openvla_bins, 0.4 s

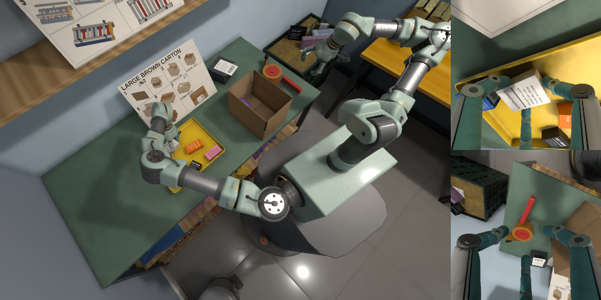R 391 -393 953, -15 11 98, -84 51 -18, 65, tips 0 -40 147, 35 20 147, -35 20 146. L -272 -26 1049, -7 53 84, 62 -64 45, 60, tips 0 38 146, 33 -19 146, -32 -18 146. Base. Camera 1782, -5 -40 -91

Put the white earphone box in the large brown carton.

128 128 128 128 128 128 117 128 128 128 128 128 128 128 128 128 150 98 77 127 119 108 80 128 128 128 128 128 128 128 128 128 128 128 128
